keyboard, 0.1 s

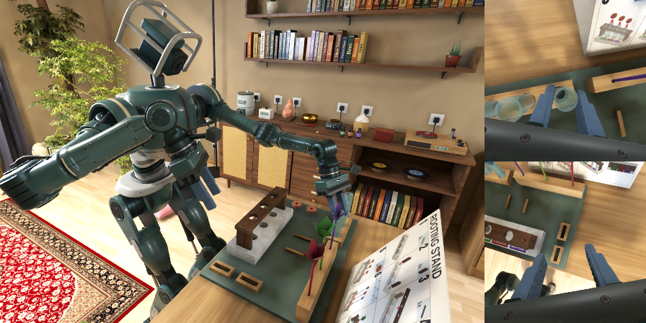R -62 322 540, 47 88 -3, -6 0 -100, 54. L 318 491 730, 26 89 -37, -81 0 -58, 29. Base. Camera 616, 1 40 92, 100 -2 0

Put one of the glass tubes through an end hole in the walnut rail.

L> r5 x29
